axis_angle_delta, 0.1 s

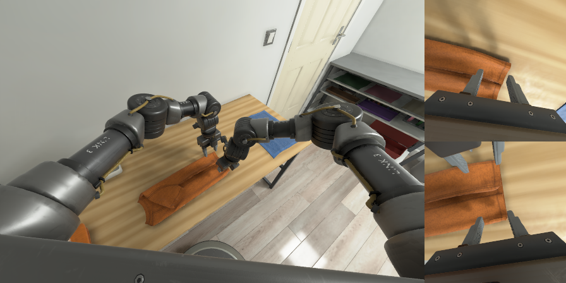R 511 -21 64, 20 17 -97, 66 -75 1, 52. L 594 55 64, -7 -6 -100, 66 -75 0, 52. Base. Head 5 50. Camera 127 6 706, 64 6 -77, 9 -100 0

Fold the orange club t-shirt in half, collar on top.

right position: 0.1 0.2 -0.7; rotation: -0.50 0.86 -0.01 1.2
left position: 0.0 0.0 -0.7; rotation: -0.82 -0.16 -0.56 0.1
head: 0.1 0.0
